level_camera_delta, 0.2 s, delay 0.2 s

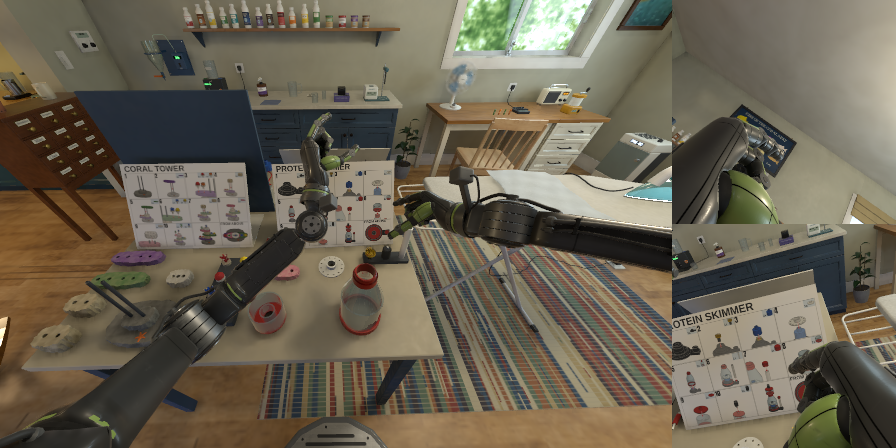R 140 346 405, -74 64 22, 27 -1 96, 72, tips 15 -12 123, 15 105 124, 6 44 74, -10 40 66, -22 39 60. L 9 188 513, 65 -30 70, 68 64 -36, 52, tips 15 0 125, 15 -92 126, 6 -44 74, -10 -40 66, -21 -39 60. Base. Head 0 42. Camera 622, 0 67 74, 100 0 0

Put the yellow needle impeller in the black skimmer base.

R500500500500500500501t500500500i500500501m500499500r500500500l500500501 L534604493501542533493t500495500i500506500m500500500r500500501l500500500 B500500500
